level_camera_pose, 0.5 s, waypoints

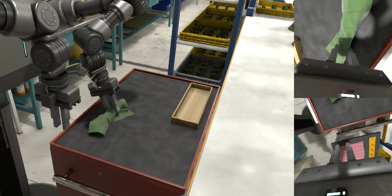R -215 453 610, 1 100 0, 92 -1 -39, 20. L -103 574 881, 36 92 -15, -85 39 36, 30. Base. Camera 596, 3 51 86, 100 -5 0
R446613402501600500592499461020 L474643470536592485415539536030 B500500500

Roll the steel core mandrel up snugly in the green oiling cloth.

L473643471455587520419451533020
